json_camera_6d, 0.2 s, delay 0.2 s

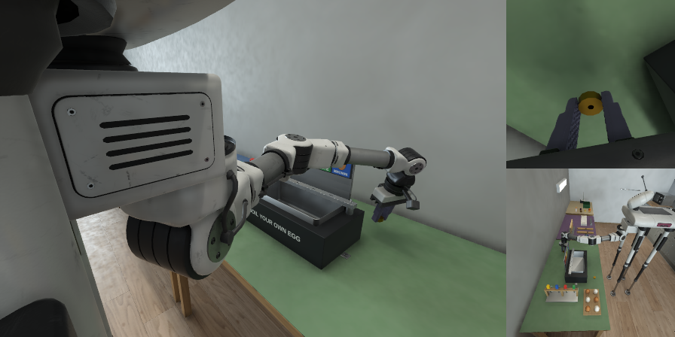R 432 165 802, -7 83 56, -95 11 -29, 26. Base. Camera 1275, -1 -94 -33
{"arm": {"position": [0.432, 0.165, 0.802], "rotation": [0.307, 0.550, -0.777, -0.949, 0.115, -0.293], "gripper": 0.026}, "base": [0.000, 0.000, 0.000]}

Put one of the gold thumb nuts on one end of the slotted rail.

{"arm": {"position": [0.398, 0.086, 0.720], "rotation": [0.437, 0.529, -0.727, -0.892, 0.153, -0.425], "gripper": 0.016}, "base": [0.000, 0.000, 0.000]}
